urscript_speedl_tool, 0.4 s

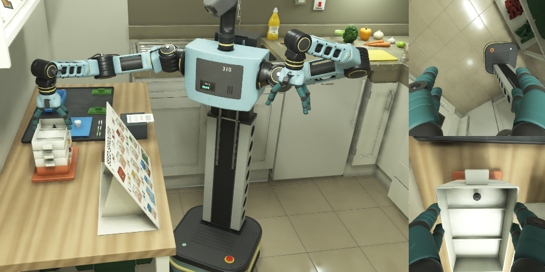R -541 765 1410, -1 100 1, 98 1 18, 106, tips 19 -60 132, 19 62 132, -19 62 132, -19 -61 132. L 314 602 1319, 0 100 0, -89 0 45, 112, tips 19 66 131, 19 -66 131, -19 -66 131, -19 66 131. Base. Camera 927, 2 49 87, 100 -4 0

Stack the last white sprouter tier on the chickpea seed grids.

speedl(in_tool([0.001, 0.001, 0.004, 0.00, 0.00, 0.00]), a=5) # right
rq_move(47) # right
set_thumb([0.000, 0.000, 0.000]) # right
set_index([0.000, 0.000, 0.000]) # right
set_middle([0.000, 0.000, 0.000]) # right
set_ring([0.000, 0.000, 0.000]) # right
speedl(in_tool([0.000, 0.000, 0.000, 0.00, 0.00, 0.00]), a=5) # left
rq_move(0) # left
set_thumb([0.000, 0.000, 0.000]) # left
set_index([0.000, 0.000, 0.000]) # left
set_middle([0.000, 0.000, 0.000]) # left
set_ring([0.000, 0.000, 0.000]) # left
set_base([0.000, 0.000, 0.000])
